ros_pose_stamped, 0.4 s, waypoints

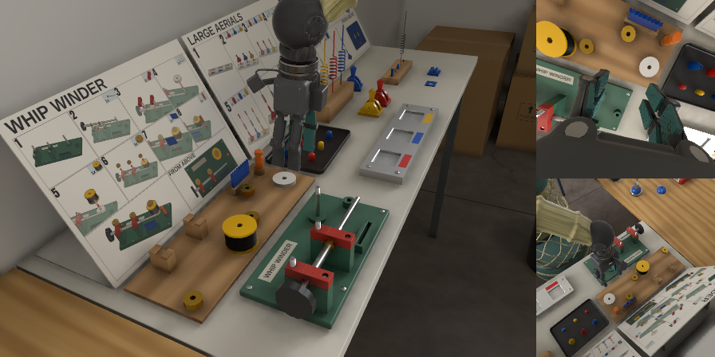R 830 -28 117, 7 0 -100, -2 -100 0, 62. Camera 557 653 537, 36 -75 -55, -91 -40 -5
pose: {position: {x: 0.8301, y: -0.0282, z: 0.1168}, orientation: {x: -0.999, y: 0.009, z: -0.034, w: 0.000}}
gripper: {position: 0.0618}

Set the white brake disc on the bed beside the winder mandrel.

pose: {position: {x: 0.8714, y: -0.0776, z: 0.0950}, orientation: {x: -1.000, y: 0.001, z: -0.005, w: 0.002}}
